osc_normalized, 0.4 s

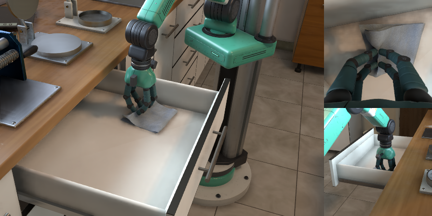R 591 231 761, 0 0 -100, -47 88 0, 0, tips 19 -8 147, 18 9 147, -18 7 148, -18 -9 147. Camera 1143 1090 1433, -50 -67 -55, -82 57 5

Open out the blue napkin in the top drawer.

[0.008, -0.011, -0.047, 0.000, 0.000, 0.000, 1.00, 0.000, -0.010, 0.007, 0.000, 0.018, 0.004, 0.000, 0.020, 0.006, 0.000, -0.016, 0.003]
